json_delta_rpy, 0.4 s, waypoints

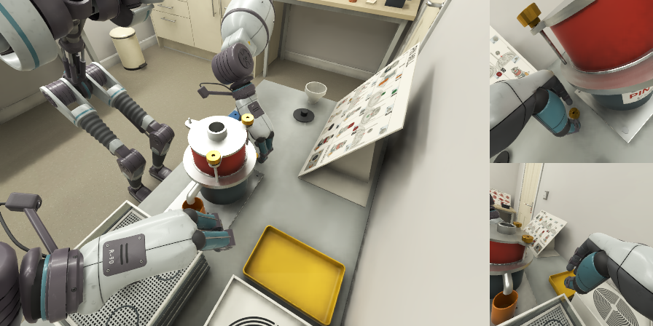R 857 -357 180, 15 46 -87, 69 58 43, 15, tips 21 40 153, 30 76 154, 6 75 154. L 775 -30 31, 0 0 -100, -95 32 0, 24, tips 22 -27 153, 22 -89 154, 8 -54 93. Base. Camera 978 -442 540, -31 55 -77, 86 50 1

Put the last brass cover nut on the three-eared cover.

{"right": {"position": {"x": 0.0, "y": 0.0, "z": 0.1}, "thumb": {"thumb_x": 0.2, "thumb_y": 0.0, "thumb_z": 0.0}, "index": {"index_x": 0.0, "index_y": 0.0, "index_z": -0.4}, "middle": {"middle_x": 0.0, "middle_y": 0.3, "middle_z": 0.3}}, "left": {"position": {"x": 0.0, "y": -0.3, "z": -7.4}, "rotation": {"roll": 0.0, "pitch": -0.1, "yaw": -1.2}, "grip": 0.10, "thumb": {"thumb_x": 0.0, "thumb_y": -9.8, "thumb_z": 0.0}, "index": {"index_x": 1.2, "index_y": 9.4, "index_z": 0.0}, "middle": {"middle_x": -0.1, "middle_y": -0.1, "middle_z": 0.2}}, "base": {"forward": 0.1, "left": -0.1, "turn_left": 0.0}}
